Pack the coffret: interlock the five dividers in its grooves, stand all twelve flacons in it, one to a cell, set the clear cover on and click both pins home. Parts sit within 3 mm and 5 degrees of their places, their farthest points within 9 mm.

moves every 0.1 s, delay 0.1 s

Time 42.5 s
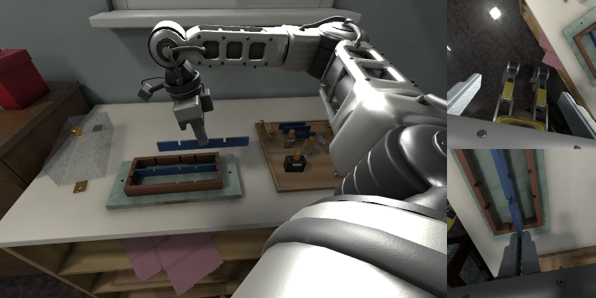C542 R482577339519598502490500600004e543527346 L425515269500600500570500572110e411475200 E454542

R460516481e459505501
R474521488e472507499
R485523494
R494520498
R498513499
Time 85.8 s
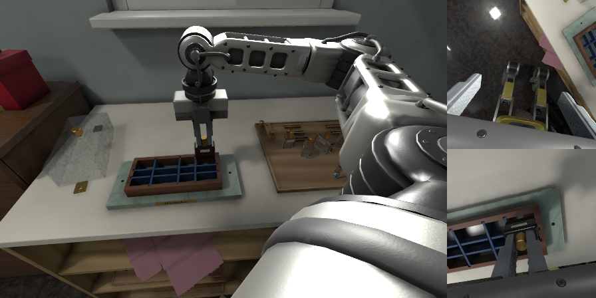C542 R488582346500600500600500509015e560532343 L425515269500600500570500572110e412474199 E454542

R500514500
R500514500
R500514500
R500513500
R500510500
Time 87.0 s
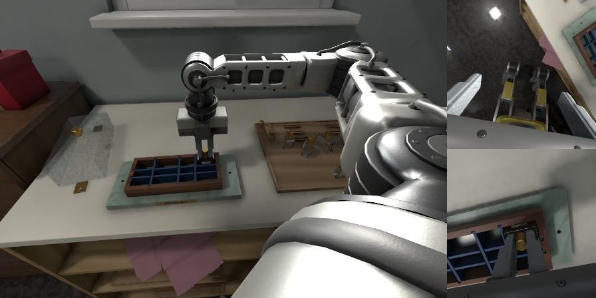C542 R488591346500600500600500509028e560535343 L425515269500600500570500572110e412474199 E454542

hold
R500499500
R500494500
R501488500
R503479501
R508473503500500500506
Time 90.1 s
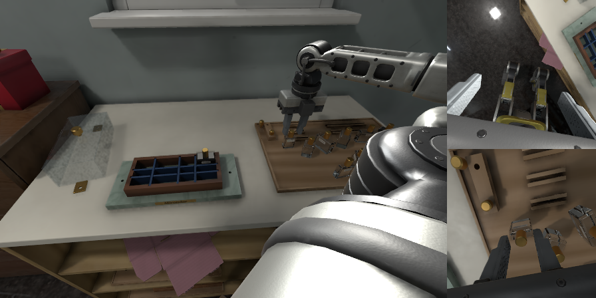C542 R552592370500600500599500511034e598530315 L425515269500600500570500572110e412474199 E454542

hold
R500501500
R500500500500500500466
hold
hold
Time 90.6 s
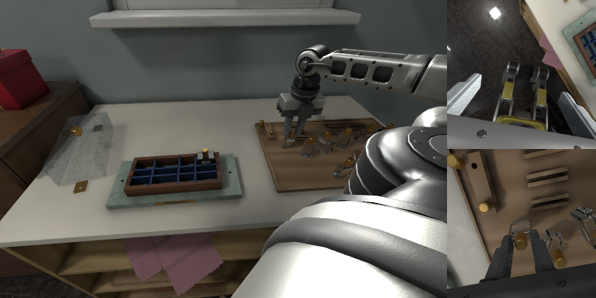C542 R552593370500600500599500511014e598530315 L425515269500600500570500572110e412474199 E454542

hold
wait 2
R500494500
R499488499
R493479497
R484472493
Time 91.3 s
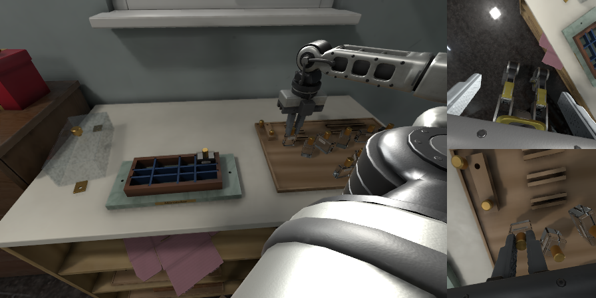C542 R550586369500600500599500511014e598530315 L425515269500600500570500572110e412474199 E454542

R469471487
R457474481
R449479478
R446484476
R445487476
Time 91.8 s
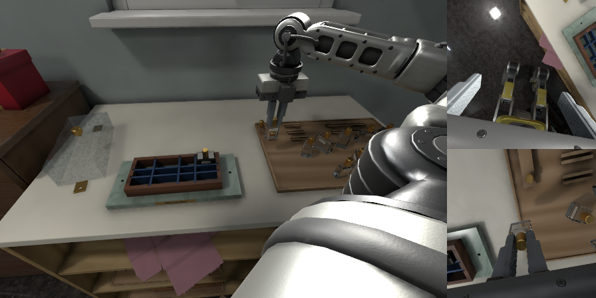C542 R529575360500600500599500511014e590530324 L425515269500600500570500572110e412474199 E454542

R445488476
R445489476500501501500e462499529
R445489475e458495528 Le499499500
R445489475e453494526
R446490476e449494523
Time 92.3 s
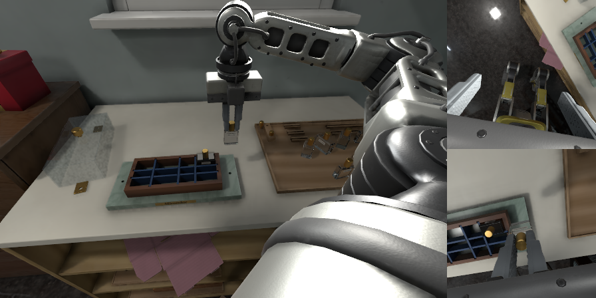C542 R499569347500600501599500510014e569530339 L425515269500600500570500572110e412474199 E454542

R450494478499501500500e453494518
R456498481e457495513
R465504485e466501509
R475509489e476503505 Le500499500
R486511494
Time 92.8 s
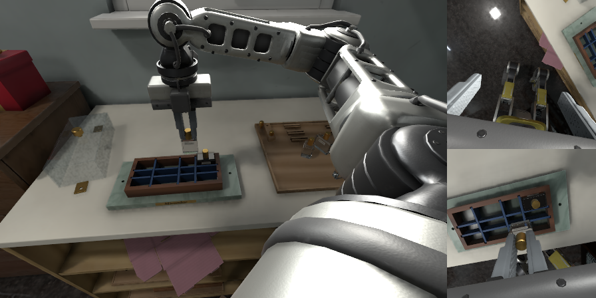C542 R478570338500600500600500510014e548529346 L425516269500600500570500572110e411474199 E454542

R494509498
R498504499
hold
hold
hold
R501505500
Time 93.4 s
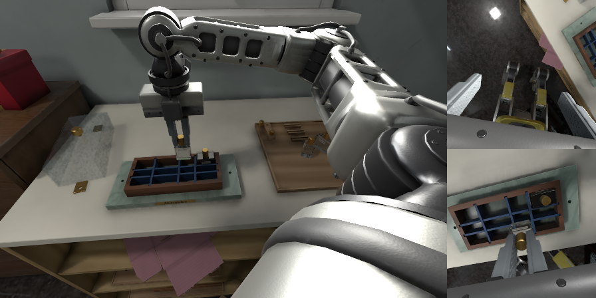C542 R476572337500600500600500509014e547529346 L425515269500600500570500572110e412474199 E454542

R501510500
R501517501
R500521501
R500521500
R500518500
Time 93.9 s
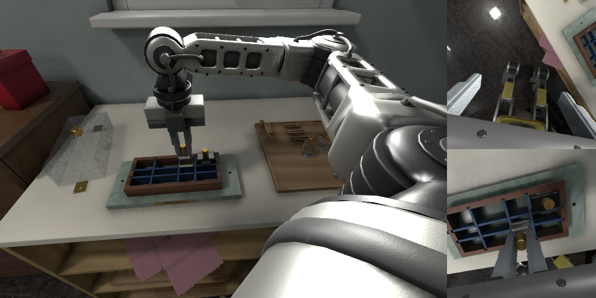C542 R476581337500600500600500509014e548532346 L425515269500600500570500572110e412474199 E454542

R500515500
R500513500
R500512500
R500512500
R500511500
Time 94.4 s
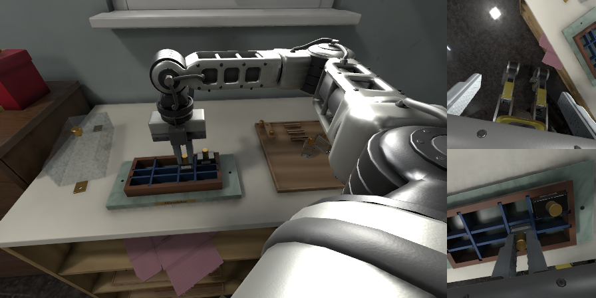C542 R476588337500600500600500509014e548535346 L425515269500600500570500572110e412474199 E454542

R500508500500499500500
R500504500
hold
hold
R500501500500500500514
hold
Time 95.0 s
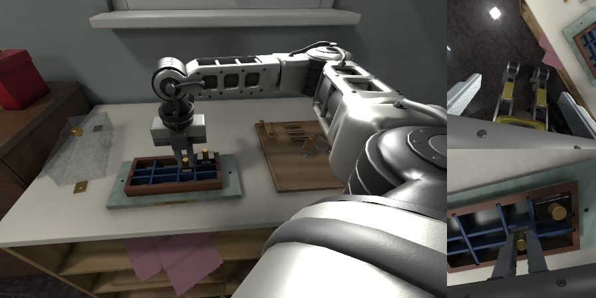C542 R476590337500600500599500510014e548536346 L425515269500600500570500572110e412474199 E454542

R500501500
hold
R500499500
R500493500
R501486500
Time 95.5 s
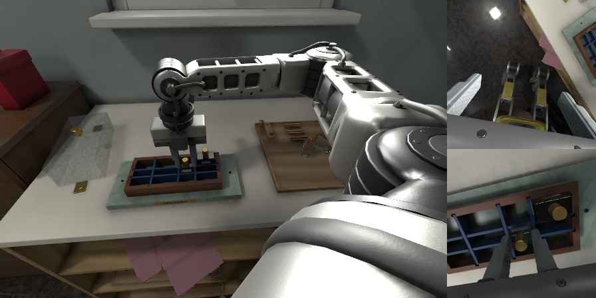C542 R476588337500600500599500510028e548536346 L425515269500600500570500572110e412474199 E454542

R505477501
R512472503500499500506
R528474508500495500500
R544480513500489500500
R556488516500482500500
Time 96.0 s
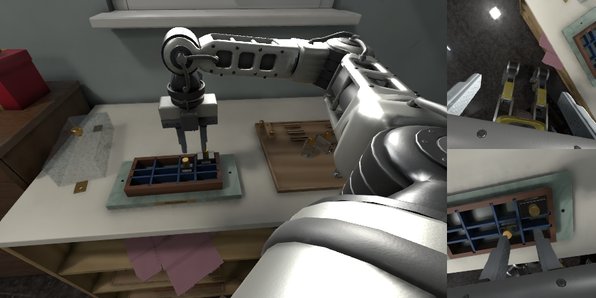C542 R491576341500600500598500522034e559532343 L425515269500600500570500572110e412474199 E454542

R562494518500476500500
R565499518500473499500
R565501518500473499500
R564501518500473499500
R564501519500473500500e541499460
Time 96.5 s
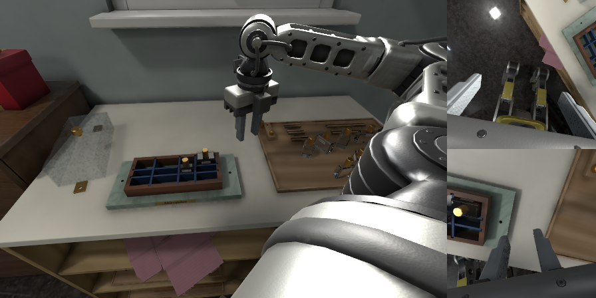C542 R522576350500600500580500560034e589530325 L425515269500600500570500572110e412474199 E454542

R565501519500473500500e536501459
R564502518500473499500e529503462
R560503517501475499500
R554505515500478499500
R545507512500485499500
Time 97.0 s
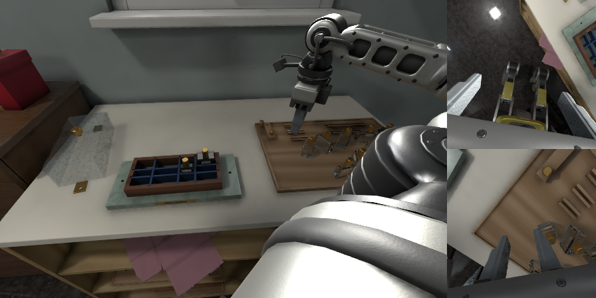C542 R554577359500600500545500589034e603531306 L425515269500600500570500572110e412474199 E454542

R534509510500493499500
R520509507
R510508503500499500500
R504505501
R501502500
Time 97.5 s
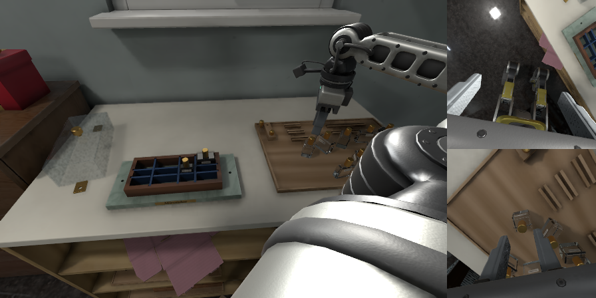C542 R565581362500600500539500592034e605530302 L425515269500600500570500572110e412474199 E454542

hold
hold
R499507500500499500500e501504500
R499514500500498500500
R499520501
R500522500
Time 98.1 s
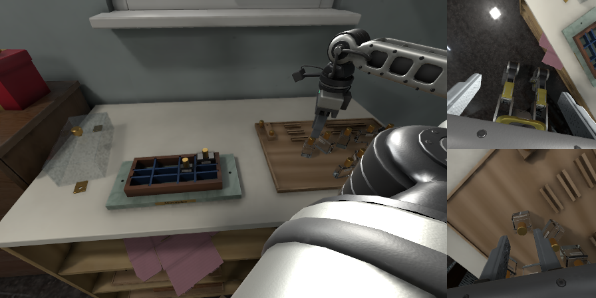C542 R564585362500600500537500593034e605531302 L425515269500600500570500572110e412474199 E454542

R500519500
R500513500
R500507500
R500503500
R500501500
